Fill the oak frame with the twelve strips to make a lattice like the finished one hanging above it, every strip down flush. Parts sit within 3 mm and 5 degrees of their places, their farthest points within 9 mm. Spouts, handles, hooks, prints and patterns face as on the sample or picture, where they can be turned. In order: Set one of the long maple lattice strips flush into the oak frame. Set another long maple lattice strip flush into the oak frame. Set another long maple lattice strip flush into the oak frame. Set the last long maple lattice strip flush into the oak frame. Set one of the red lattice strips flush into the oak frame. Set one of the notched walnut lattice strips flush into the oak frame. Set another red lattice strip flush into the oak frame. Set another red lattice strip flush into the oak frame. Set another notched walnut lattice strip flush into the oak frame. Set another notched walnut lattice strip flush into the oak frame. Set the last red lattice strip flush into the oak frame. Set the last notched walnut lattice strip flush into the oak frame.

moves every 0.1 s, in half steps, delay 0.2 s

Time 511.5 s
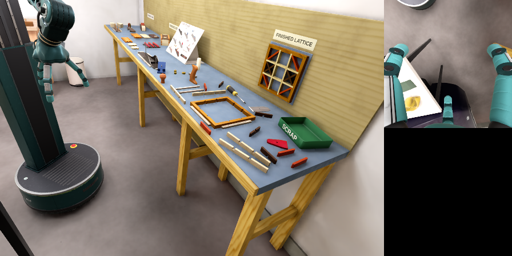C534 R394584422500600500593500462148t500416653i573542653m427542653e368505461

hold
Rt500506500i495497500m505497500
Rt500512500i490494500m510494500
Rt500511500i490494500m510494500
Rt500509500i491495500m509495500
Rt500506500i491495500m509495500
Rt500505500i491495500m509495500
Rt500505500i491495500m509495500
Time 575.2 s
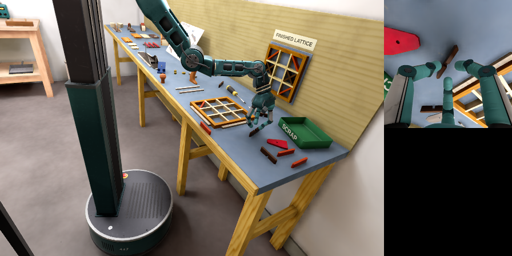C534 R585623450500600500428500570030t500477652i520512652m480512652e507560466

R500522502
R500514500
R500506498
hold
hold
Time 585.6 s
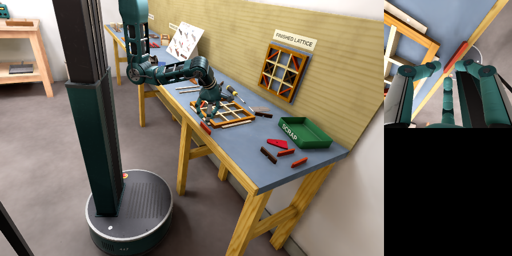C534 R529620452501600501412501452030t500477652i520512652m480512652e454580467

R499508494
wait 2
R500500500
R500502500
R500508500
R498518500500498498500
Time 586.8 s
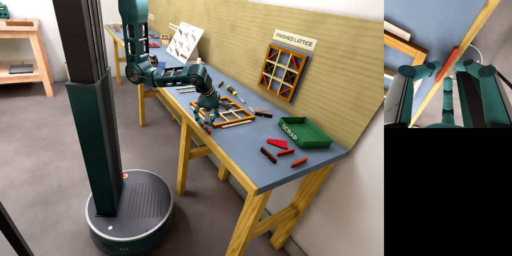C534 R528626449500600500411500455030t500477652i520512652m480512652e452580468

hold
R500500500
hold
Rt500508501i494497501m506497501
Rt500511499
Rt500512498i494497501m506497501
Rt500514495i493496499m507496499
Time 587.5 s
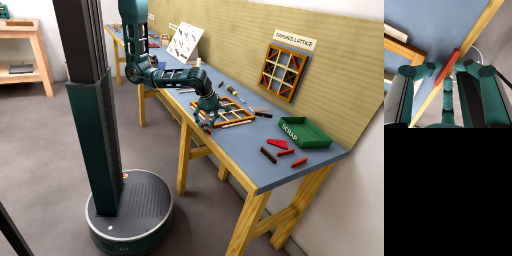C534 R528629449501600500411500455028t500478653i520511653m480511652e452580468

Rt500514495i492495498m508496499
Rt500513496i491495497m508495498
Rt500513496i490494496m509495497
Rt500515495i488493495m511493495
Rt500515494i487493494m513493494
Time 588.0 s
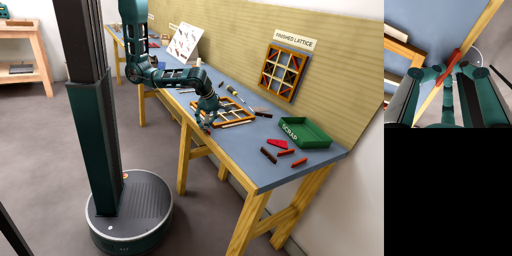C534 R528629449501600500411501455014t500488653i515509655m485509655e452580468

hold
hold
R500484500500498502500
R501466504500494502500
R516452517500480500500
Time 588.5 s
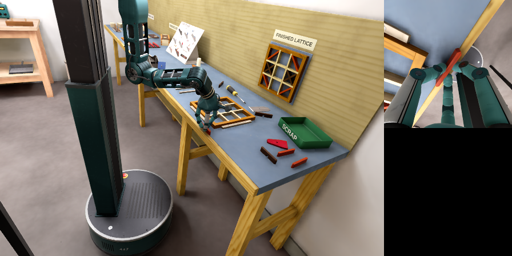C534 R528629449501600500411501455013t500488654i514508655m486508655e452580468

R529452533500462502500
R545464550498444502500
R551482561498432502500
R549496559498434502500
R544502552500442502500
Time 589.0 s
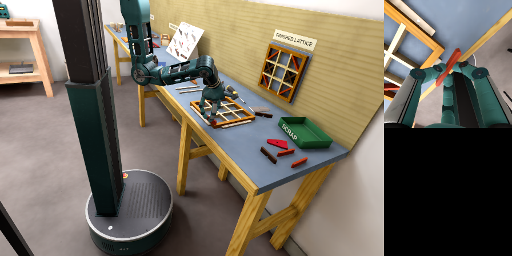C534 R533618455500600499426499433013t500488654i514508655m486508655e461579465

R534508540500454502500
R524514528500466500500
R514518516500482500500
R505518507500492500500
R502512502
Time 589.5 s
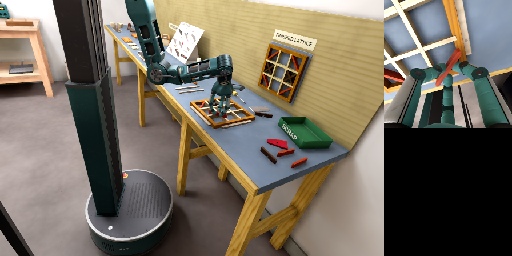C534 R544619468500600496466496406013t500488654i514508655m486508655e475577464

R500508500
hold
hold
hold
R500502498502502500500
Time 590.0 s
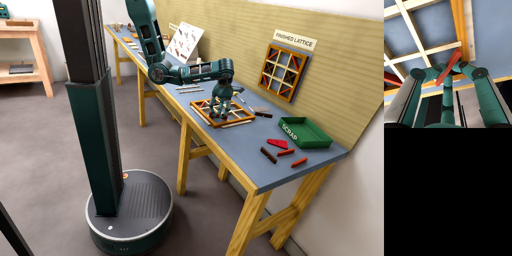C534 R545623469500600496470496405013t500488654i514508655m486508655e475577464

R500506498504502501500
R500508500
R500508500
R498510500
R498510500
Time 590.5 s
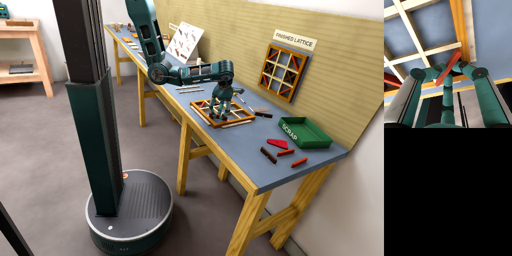C534 R545624469499600498469498405013t500488654i514508655m486508655e475577464

R498508500
R498508500
hold
hold
hold
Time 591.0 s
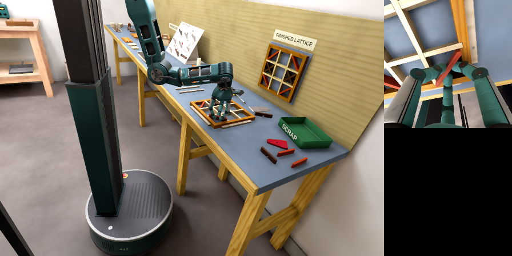C534 R545626469499600498469498405013t500488654i514508655m486508655e475577464

R498500498t500508497i498499499m502499499
R498498498t500499500i499500500m501500500
R498498498i501500500m499500500
R498496498t500499500i501501500m499501500
R500490498t500499499i502501499m498501499
R500484500t500499499i503502500m497502500
R501482504504500499500t500493498i505503499m495503499
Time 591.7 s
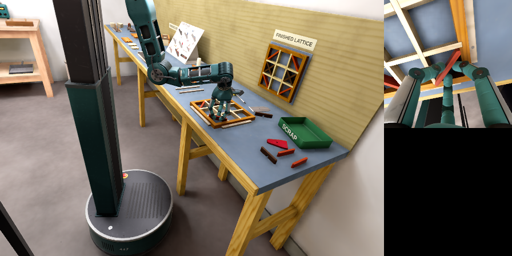C534 R544625468499600498469498405017t500485655i516509655m485509655e475577464

R503486509509498497500t500490498i506503499m494504499
R506492513511498496500t500493498i503502498m497502498
R506498515511500496500i501500499
R502508511509500497500t500501500
R499518504t500501500
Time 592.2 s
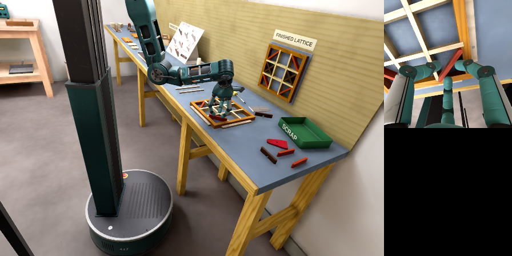C534 R545622470501600503470503405032t500476653i521512653m479512653e475577464

R498520502
R498522502
R498524502
R496524501i499500499m500500501
R493520503
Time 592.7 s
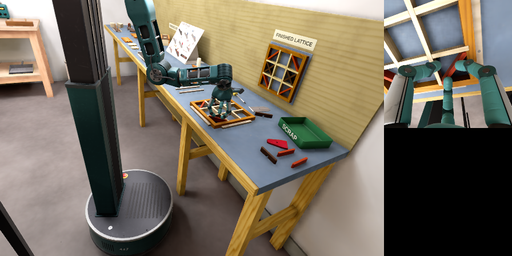C534 R545625471503600507470507405030t500477652i521512653m480512652e474577464

hold
Ri500500501
Rm498501502
R498516502500500500500
R496500497500496490500i501500502m497502503
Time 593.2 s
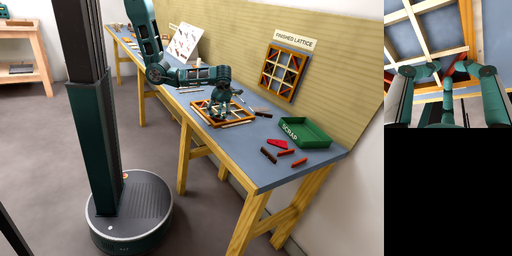C534 R545626471503600506470507405028t500477652i520511651m481511651e474577464

R494482489501490480500
R490472472497480467500
R485472453491468458500m499500500
R482474436479458452500i500500499m501500499
R481476428469452452500
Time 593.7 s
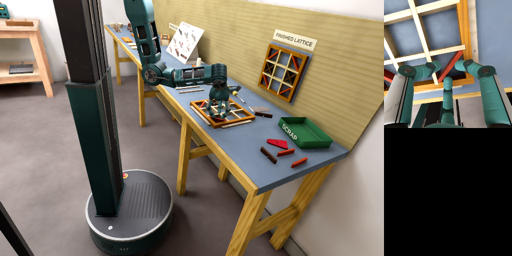C534 R545623469517598506478510403031t500477652i520512653m479512654e468579464

R482478422458450457500
R484480422449452463500
R485480420442456472500
R485480419437460478500
R483480418433464487500
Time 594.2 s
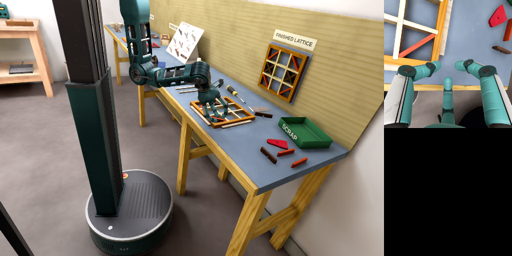C534 R541616449555583494520480404030t500477652i520512652m480512653e456580466

R485478419428468494500
R485478417427470502500
R485480417428472508500
R488478415428476517500
R488478415429478525500
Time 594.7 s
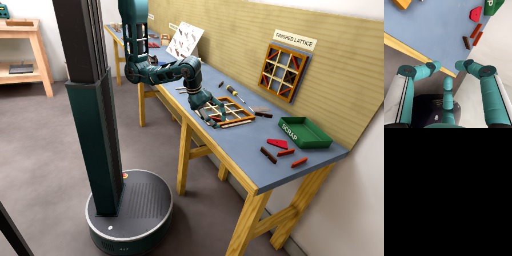C534 R536610426569565469543428445030t500477652i520512652m480512653e451580468

R488476413432476531500
R488476413437476538500
R488476411442478545500
R488476411447476550500
R489476409454474555500
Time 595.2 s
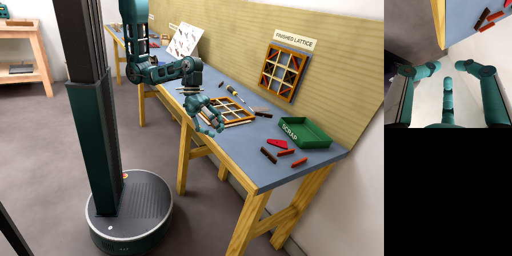C534 R532604403565556448567426505030t500477652i520512652m480512653e453580467

R489476409462472559500
R489474409470468562500
R491476409478464563500
R491476409485460564500
R489476409494458564500
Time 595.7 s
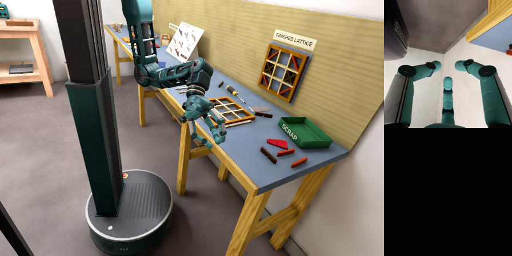C534 R528598379550564441585476547030t500477652i520512652m480512653e464579459

R487478409502456561500
R488480411511452558500
R488482413519448556500
R487484417526448551500
R488488425529452543500
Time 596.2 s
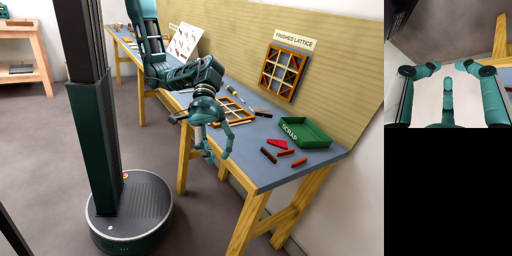C534 R524593355529585456559520578030t500477652i520512652m480512653e477571440

R492492438531458535500
R495496455530470525500
R495500471525480518500
R496504485518488511500
R499506494513494506500
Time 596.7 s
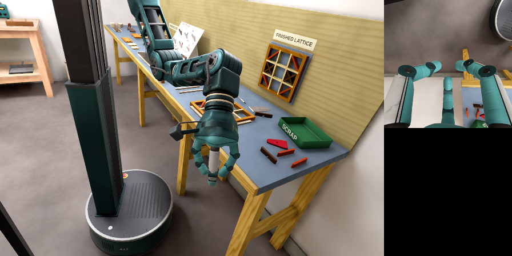C534 R521591337506599489516510598030t500477652i520512652m480512653e486552415

hold
R500502500502500500500
hold
hold
B500500499
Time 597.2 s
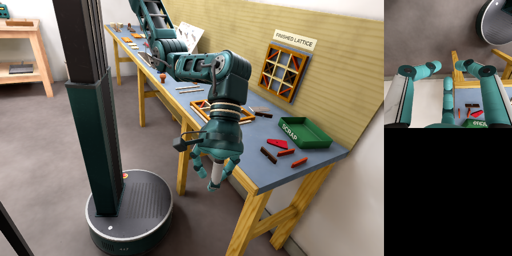C534 R520592335500600500510500600030t500477652i520512652m480512653e488544409

B503500493
B509500481
R500500500 B515500466
R502502498 B520499453
R502502498 B525499443
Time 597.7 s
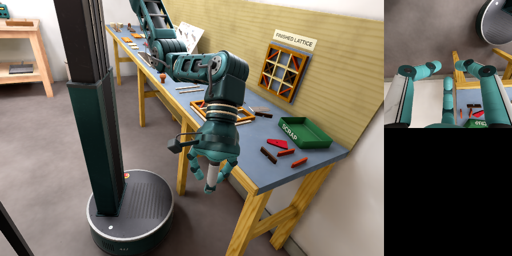C534 R517591332500600500513500599030t500477652i520512652m480512653e488544407

B529498436
R500500498 B532498429
R498500498 B533498425
B534498425
B533498426
